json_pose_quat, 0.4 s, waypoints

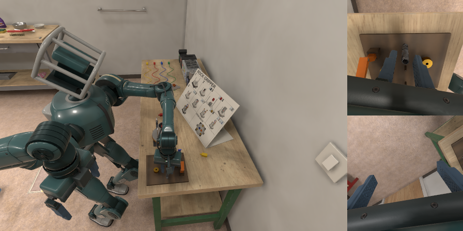R 317 -361 333, 0 0 -100, 0 100 0, 110. L 464 -71 72, 0 0 -100, -99 -16 0, 30. Base. Camera 606 -522 820, -20 73 -66, 96 29 3
{"right": {"position": [0.317, -0.361, 0.333], "rotation": [0.000, 0.000, -1.000, 0.000], "gripper": 0.110}, "left": {"position": [0.464, -0.071, 0.072], "rotation": [0.000, -0.763, 0.646, 0.003], "gripper": 0.030}, "base": [0.000, 0.000, 0.000]}

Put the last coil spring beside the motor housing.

{"left": {"position": [0.464, -0.071, 0.066]}}
